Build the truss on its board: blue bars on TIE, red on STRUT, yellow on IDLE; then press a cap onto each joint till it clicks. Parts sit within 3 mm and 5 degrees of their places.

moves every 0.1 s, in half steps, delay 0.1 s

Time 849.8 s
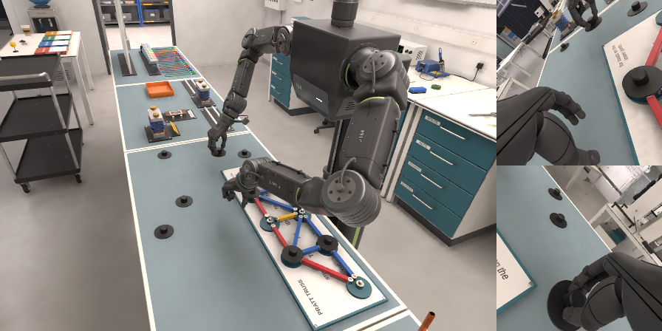C534 R474666525500600500422500438016t513522604i521550606m506551605r492533549l482534544e508576598 L491666448501600500574499432043t513489604i520433605m505433605r492466555l482467550e552601375

R614500426498500499500 L374500554499484502500
R614500426 L374500554499484502500
R614498426e544588471 L374500554499484502500
R614498426r500501499 L378502554501486503500
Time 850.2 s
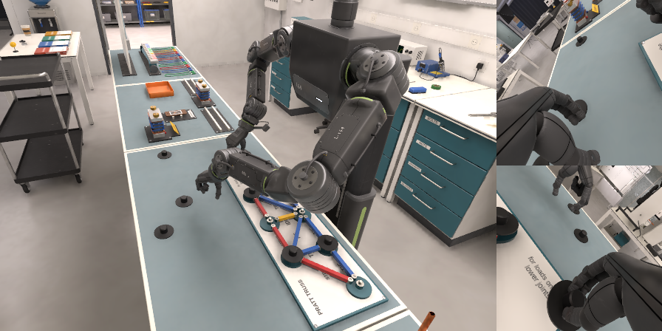C534 R493666512500600499422499438016t513522604i521550606m506551605r491534548l482535543e514589595 L469666457501600500580499440043t513489604i520433605m505433605r492466555l482467550e537605389

R614498426 L391516548501488503500
R614500426 L412530538499490502500
R614500426499500497500 L445540523499492502500
R612500426 L473540509
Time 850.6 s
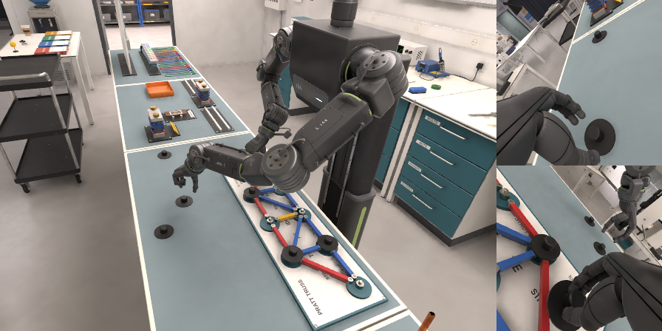C534 R513666500500600499422500438016t513522604i521550606m506551605r491535547l482535543e525605589 L450668466501600501584499446043t513488604i520433605m505433605r492466555l482467550e524604407

R603504433 L494530500
R587512442e586546450
R561520460e566528464
R536526477 L502500501499500502500
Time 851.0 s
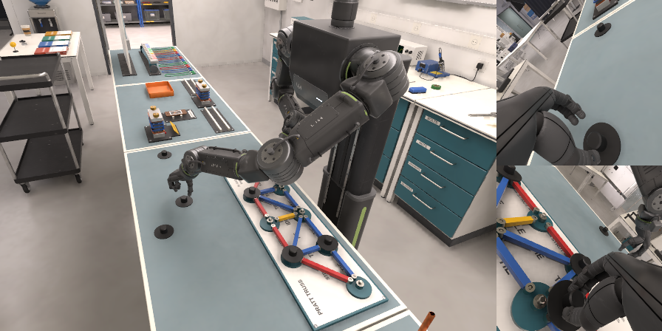C534 R530667488501600499422500438016t513522604i521550606m506551605r492535547l482535543e540617579 L446674468501600501585499448043t513489604i520433605m505433605r492466555l482467550e522605413

R516520491 L502500501
hold
hold
hold
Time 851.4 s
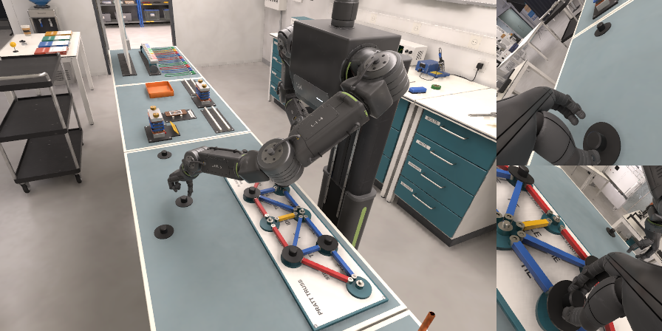C534 R535670485501600499422500438016t513522604i521550606m506551605r492535547l482535543e545619576 L446674468500600500585500448043t513489604i520433605m505433605r492466555l482467550e522606413

R503500499 L503498499
hold
hold
R503500499 L503498499
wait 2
R501502496
R499504496502500501500 L503498499
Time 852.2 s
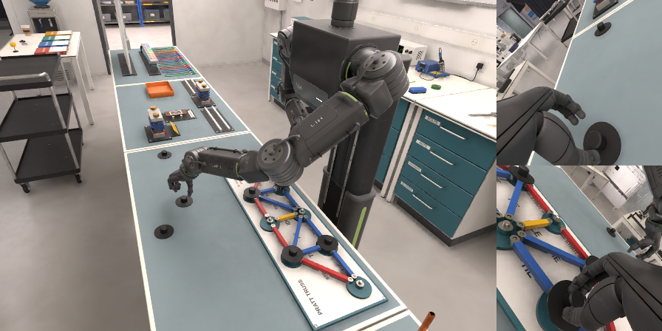C534 R535671485501600499422500438016t513522604i521550606m506551605r492535547l482535543e545619576 L446674468500600500585500448043t513489604i520433605m505433605r492466555l482467550e522606413

R498506495
R499508497t504520494i497488496r500501500
R501512498502500501500
R502516501t503517495i498489496m499492496
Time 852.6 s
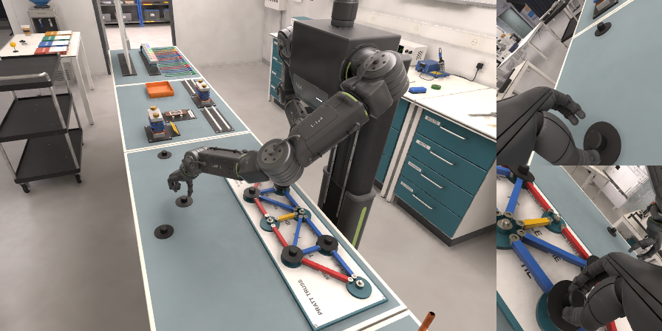C534 R534672484501600499422500438016t514522605i520551606m506551605r492536547l482535543e545620575 L446674467500600500585500448043t513489604i520433605m505433605r492466555l482467550e522606413

R502520501t501514497i498491497m499494498 L503498499
R502526501t501516496i498490497m500494498
R503524499t501515496i498491497m500495498
R502526501
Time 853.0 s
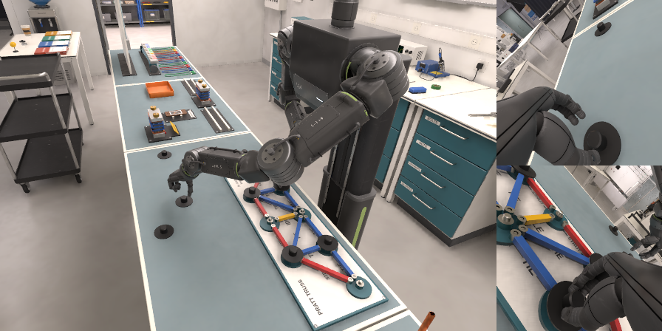C534 R534674484501600499422500438016t514521605i520550606m505550605r492536547l482535543e545620574 L446674467500600500585500448043t513489604i520433605m505433605r492466555l482467550e523605413

Rt500518495i499491497m500493497
Rt501520494i499490496
R504518501t501521494m500492496
R504510499
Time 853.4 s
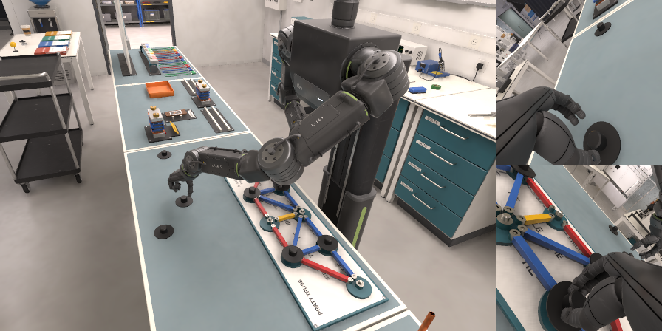C534 R534674484501600499422500438016t514520605i520549605m506549605r492536547l482535543e545620574 L446674467500600500585500448043t513489604i520433605m505433605r492466555l482467550e522605413

R506502500i498490497
R506496500
hold
R504496499
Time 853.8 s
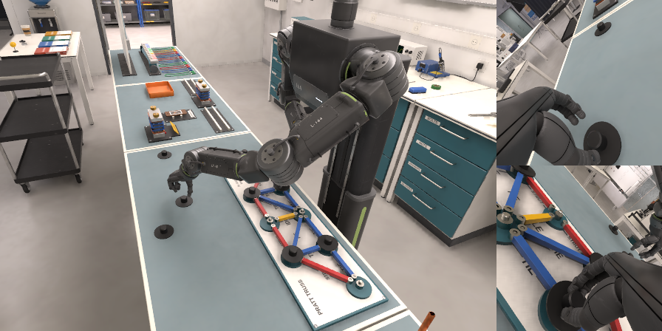C534 R534674485501600500422501438016t514521605i521549606m506550605r492536547l482535543e545620574 L446674467500600500585500448043t513489604i520433605m505433605r492466555l482467550e522606413

hold
hold
Rt500515496i498491497m499493497 L503518497t500497500i500503500m500503500
R503500497t500505499i499497499m500498499 L503536497t500495500i500505500m500505500
Rt500499500i500501500m500501500 L505546498i500505500m500505500
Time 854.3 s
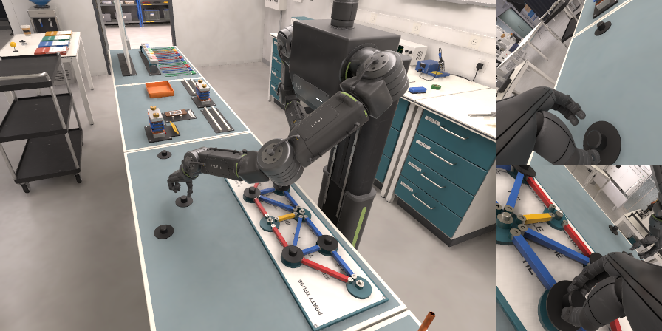C534 R534674485501600500422501438016t514521605i521550606m506550605r492536547l482535543e546620574 L446675467500600500585500448041t513487604i520434605m505434605r492466555l482467550e523606413

Rt500499500 L504538499499500502500t500496500i500505500m500505500
R504498499t500499500i500502500m500502500 L503524499t500496500i500506500m500505500
R504494499t500498500i500503500m500502500 Li500506500m500505500
R501480503500498500500t500495500i500508500m500507500r500499501l500499501 Lt500497500i500506500m500505500
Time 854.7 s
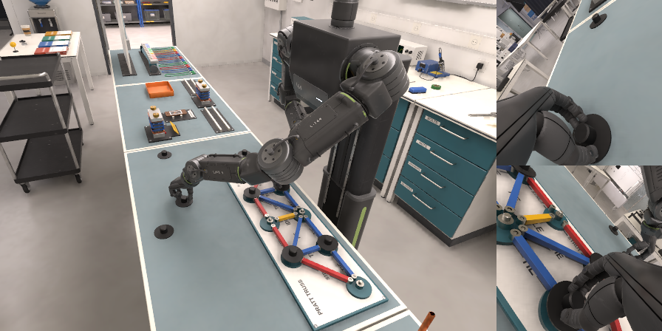C534 R534674484501600500422501438021t514519605i521552606m506553606r492536547l482535543e546620574 L446682467500600500585500448029t513482604i520441606m505440605r492466555l482467550e523608417

R498464506500494500500t500491500i499514499m500514499r500499504l500500502 Lt500496500i500506500m500505500
R490458522500482500500t499491499i499514499m500514499r500499503l500499503 Li500506500m500505500
R481462540500470500500t499495500m500509500r500499506l501497503 L503496499t500496500i500506500m500505500
R473474556500460500500t499499500i500504500l501498504 L503478499t500501500i500501500m500505500
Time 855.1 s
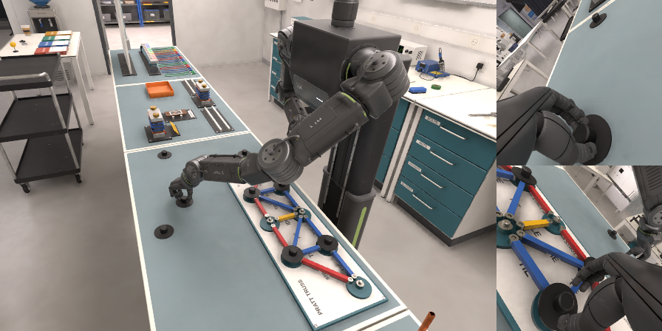C534 R533668487501600500426501433042t513511604i520566605m506566605r492535550l482535545e544618576 L446682467500600500585500448020t513479604i520447606m505446606r492466555l482467550e523608418

R469486561500456500500t499501500r500499504e402426567 L504456499m500506500e496486469
R469494561499454502500l500500502 L515428495t500493498i499505498m500503498e501480445
R470498559499454502500t500501500i500499500l500500501 L534414487t501484496i499508497m500504497r500500498l500500498e512480426
R471500556500454500500r500500501l500500501 L567426473t501479494i498510497m499505496e535492408
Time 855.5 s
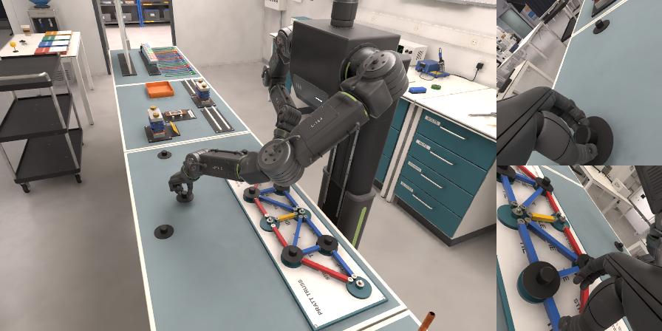C534 R527666497501600500446500416044t512511604i520568605m506568605r492534555l482533549e529607588 L447674467500600500585500448018t513480604i520449605m506449606r492466555l482467550e523606413

R474500554502454501500l500500501 L598452463m499507496r500500497l501500498e557504401
R474500554502454501500 L618478455503500499500l501499498
R474498554500454500500 L627492454i498510496m500508497r500500498
R472500554500454500500 L628498453r500500498l500500498
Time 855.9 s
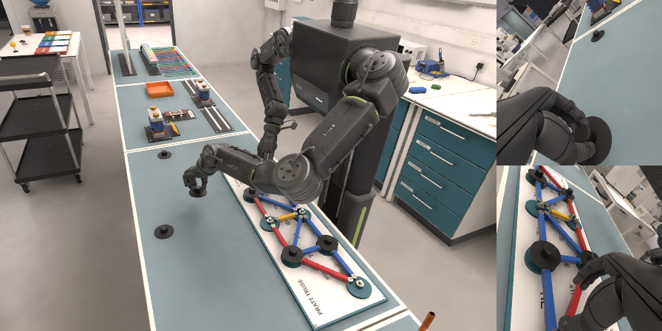C534 R523666507500600500471500404043t513511605i520567605m506568605r492534556l482533550e516592595 L463666461499600500585501448017t512478604i520449606m505449605r492466552l483466547e531606397

R472500554500454500500 L629500455
R475500553500454500500 L628502453i499510497r500500498l500500498
R475500553500454500500 L628502453
R475498553500456500500 L628502453t503482495r499500498l500500498
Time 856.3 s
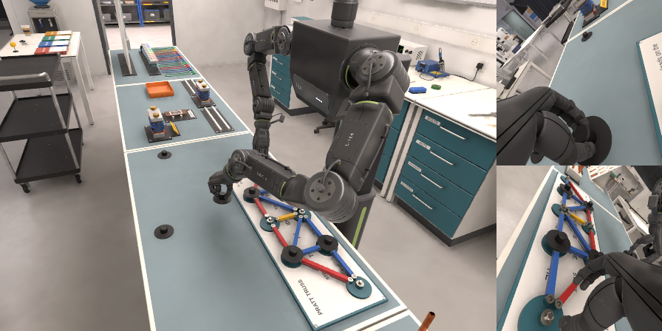C534 R518666516500600500499500400043t513511605i520567605m506568605r492534556l482533550e509578597 L484665453499600501585501448017t512478604i520449605m505449605r492466550l482466545e548608384

R473498552500456500500 L630502453
R473498552502456501500 L629502455
R473500552500454500500 L624502456r500499499l500499499e600464453
R475498553500454500500 L612506460501500496500
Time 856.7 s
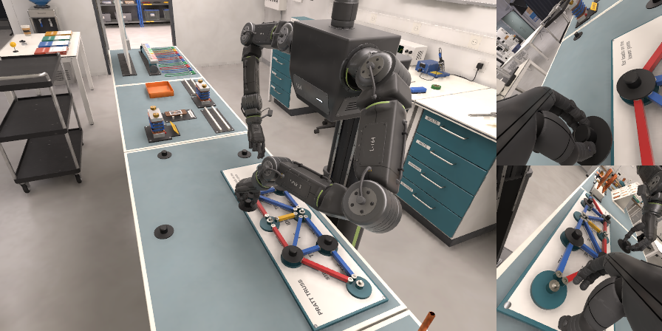C534 R513666524500600501522501402043t513511605i520567605m506568605r492534556l482533550e506569598 L503666446499600501585501448016t513478604i520449606m505449605r491466549l482467544e566606374

R475498553498454499500 L596514464
R473498552498454499500 L568522478
R472498554498452499500 L541526487
R471498556500452500500 L517520493r500499499l500499500
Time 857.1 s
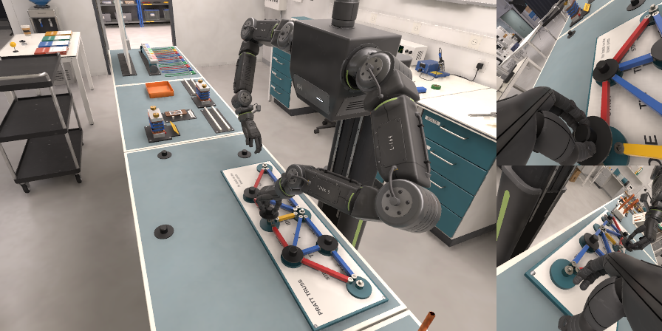C534 R508666535500600500550500413043t513511605i520567605m506568605r492534556l482533550e506566599 L521668439500600501585500448016t513478604i520449606m505449605r492465548l482465543e580600368

R471500557500454500500
R470504559500454500500 L503504499
R470512559500456500500
R475522551500458500500
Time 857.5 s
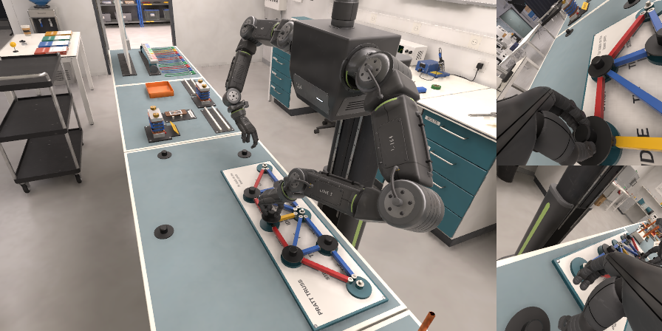C534 R502666545500600500572500431043t513511605i520567605m506568605r492534556l482533550e506565599 L522670439501600501585500448016t513478604i520449606m505449605r492465547l482465543e582600368

R482532538502464501500
R490536522502474501500
R496534511502486501500
R501522504
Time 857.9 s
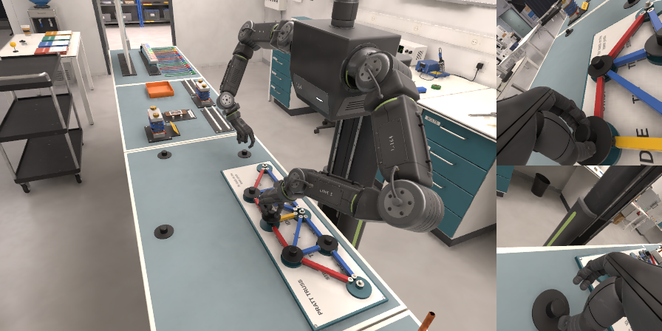C534 R499672551500600500585500447043t513511605i520567605m506568605r492534556l482533550e504569597 L522670439501600501585500448016t513478604i520449606m505449605r492465547l482465543e582600369

R502510501500498500500
hold
hold
hold
hold
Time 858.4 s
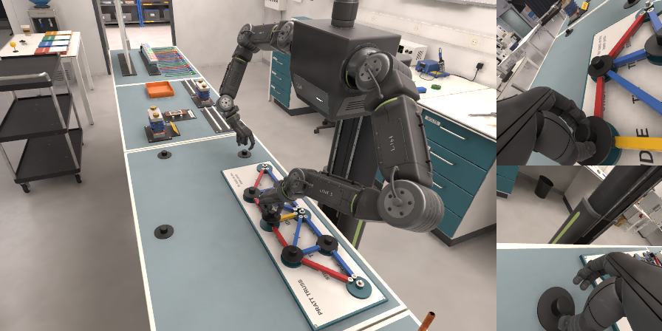C534 R499674551500600500585500448043t513511605i520567605m506568605r492534556l482533550e503571596 L522670439501600501585500448016t513478604i520449606m505449605r492465547l482465543e582600369

L499500497508500501500
L498500495515500501500i498511496r500499500
L498500495515500501500
L499502497
L500504500
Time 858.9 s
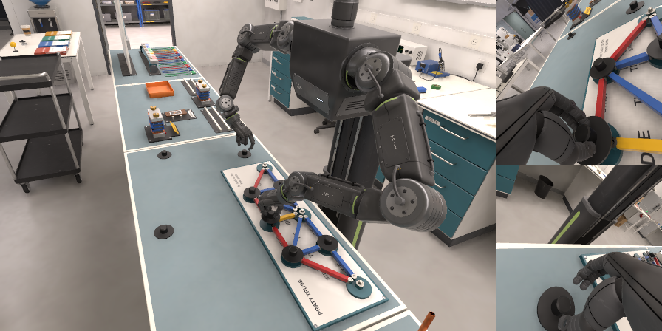C534 R499674551500600500585500448043t513511605i520567605m506568605r492534556l482533550e503571596 L521670439501600507585503448016t513478604i521449606m505449605r492464547l482465543e582599368

L502506501
L502510501
L503514499
L503522499
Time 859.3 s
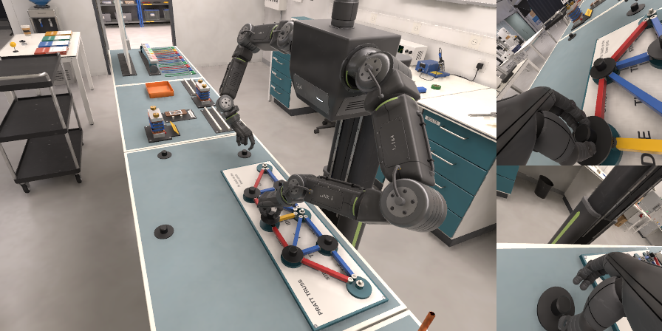C534 R499674551500600500585500448043t513511605i520567605m506568605r492534556l482533550e503571596 L521671439501600509585504448016t513478604i521449606m505449605r492464547l482465543e582599368

L503526499
L503524499
L503522499
hold
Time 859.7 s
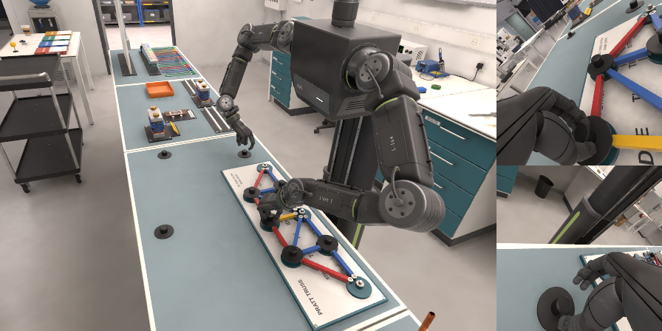C534 R499674551500600500585500448043t513511605i520567605m506568605r492534556l482533550e503571596 L521674439500600509585504448016t513478604i521450605m505449605r492464547l482465543e582600369

hold
L503512499
L503504499
L503498499
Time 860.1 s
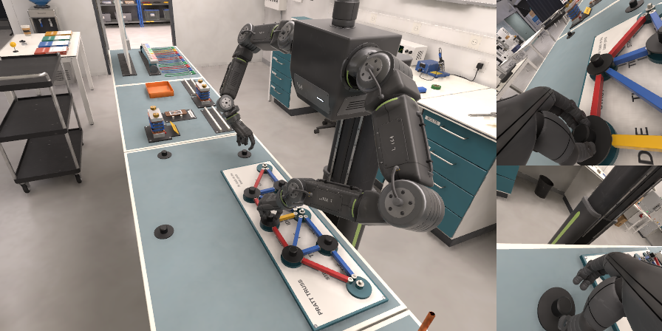C534 R499674552500600500585500448043t513511605i520567605m506568605r492534556l482533550e503571596 L521674439501600508585504448016t513478604i521450605m505449605r492464547l482465543e582601369

L503492499
L503492499
hold
hold
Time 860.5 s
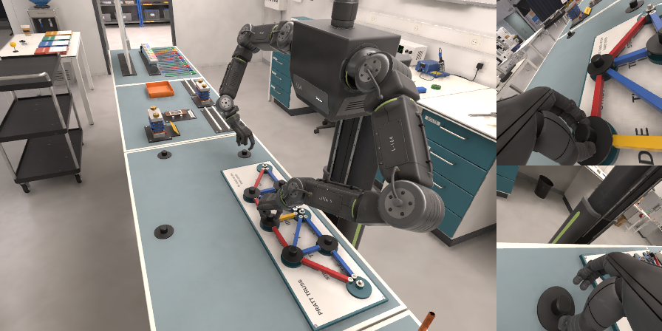C534 R498674551500600500585500448043t513511605i520567605m506568605r492534556l482533550e503571596 L521674439501600508585504448016t513478604i521449606m505449605r492464547l482465543e582600369

R503518499t500503500i500497500m499497500 Lt501487496i498508497m500506497
R503536497t500505500i500495500m499495500 L503498499t500496499i499503499m500502499
R503546497i500495500m500495500 Lt500501500i500499500m500499500
R503538497t500504500i500495500m500495500 Lt500501500i500499500m500499500
R503524499t500504500i500495500m500495500 L503496499t500502500i500498500m500498500
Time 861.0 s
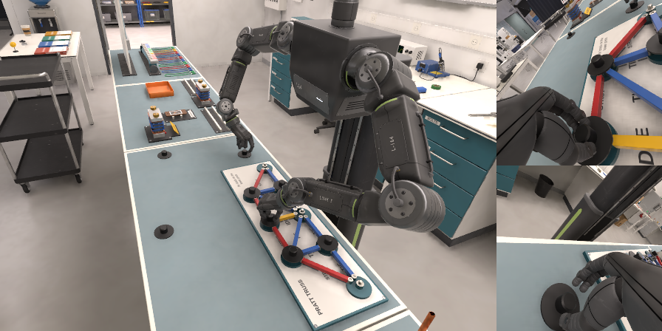C534 R499679551500600500585500448035t513515605i520563605m505564605r492534556l482533550e502575595 L521674439501600509585504448018t513479604i521448606m506448605r492464547l482465543e583600369

Rt500504500i500495500m500495500 L503494499t500502500i500498500m500498500
Rt500504500i500495500m500495500 L498478499t500505500i500493500m500493500r500501501l500501501
Rt500505500i500495500m500495500 L490464498500498500500t500510500i500487500m500488500r500500503l500500502
Rt500505500i500495500m500495500 L457456495500490500500i499488499m500488499r500502505l500501503
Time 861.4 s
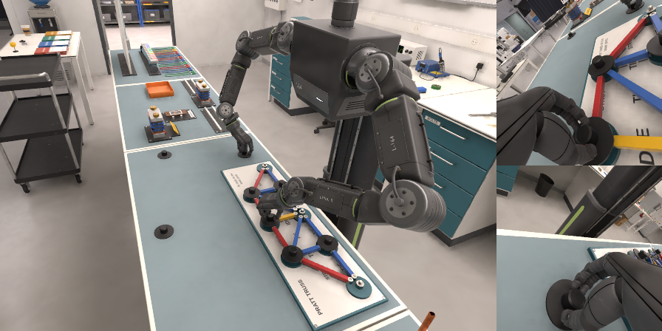C534 R499682551500600500585500448025t513519605i520557605m505558605r492534556l482533550e501577594 L521673439501600509585504448024t513482604i521445606m506445606r492464547l482465543e583600368

R503496499t500505500i500495500m500495500 L422462491498484499500t500504500r500501503l501502505
R500478500500502500500t500500499i500499500m500495500 L391476488498476499500m500497500e431516513
R503454497500506500500m500494500 L379488488496474501500r500500502l500500502e422524523
R512426483500516500500t500509498i499495499m500497499r500500499 L373496486496470501500l500500502e419526530
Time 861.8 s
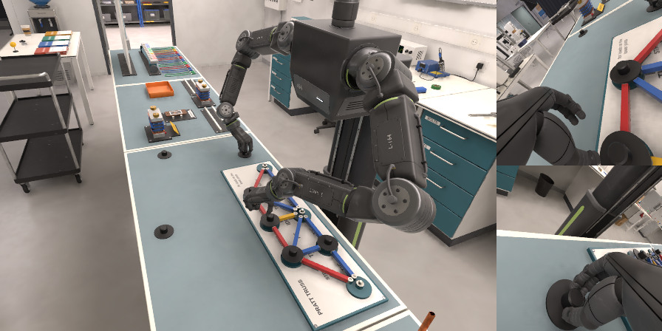C534 R499681551500600500585500448019t513521605i520554606m505553606r492534556l482533550e501577594 L510666437500600508589503455043t512489604i520433605m506433605r492466551l482467548e576600368

R527412465500528500500t501517496i499492498m500496497r500500498l500501498 L373496486496468501500e419528537
R548428437502538501500t502522494i498490497m500494496r500500497l501500498 L373496486496468501500r500500502e419526541
R566456411503544499500m499492496 L373496486496468501500e417524547
R577482394501548498500i498489496r500500498l501501498 L373498486496466501500e416520550
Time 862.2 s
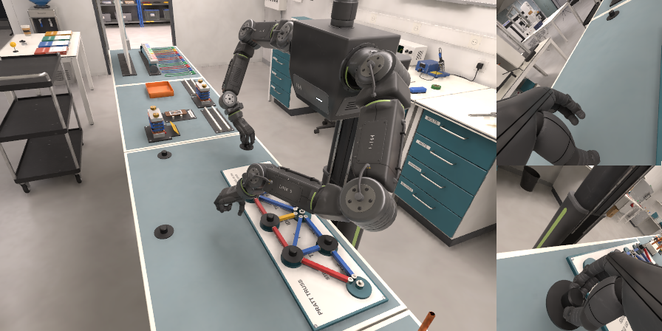C534 R502668546500600500577501437017t512523604i520553606m505552605r492534554l482533548e505567598 L487666435500600505596502472043t512489604i520433605m506433605r492466554l482467550e562604374

R579496388499548497500r500500498l501500498 L371498485496466501500r500501501e414514556
R573504397498542499500r500500498 L371500485496466501500e414510562
R565510409498534499500r500500498l500500498 L371500485496468501500e412504568
R549518435498524499500 L373500486496470501500e412498574
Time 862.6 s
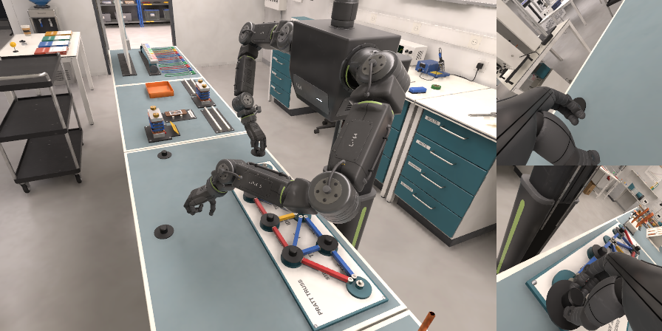C534 R514666528501600502557501418016t512524604i520553606m504551605r492534551l483533546e504571597 L465666433500600503600500491043t512489604i520433605m506433605r492466555l482467550e547607383

R532524458498514499500r500500498l500500498 L378502486496472501500e412490579
R516518480 L396516488496474501500
R507510492 L419532490497478501500
Rr500501498l500501499 L451540493497486501500
